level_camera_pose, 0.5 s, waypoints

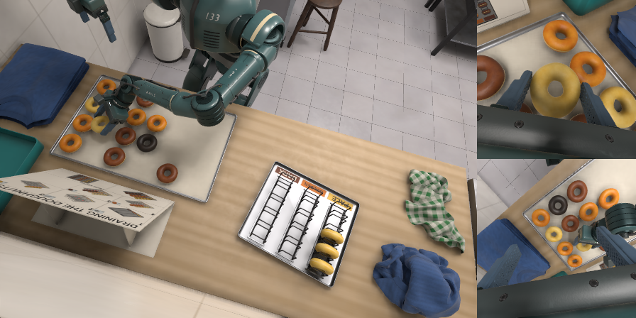R -371 631 708, 0 100 0, 78 0 -62, 110. L -417 892 524, -65 69 -32, -46 -2 89, 69. Base. Camera 1738, 8 91 41, 100 -9 0
R407658427500600500578500438110 L396723381435569468454498589069 B500500500

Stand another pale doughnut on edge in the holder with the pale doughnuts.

L422710367438569463428470563068
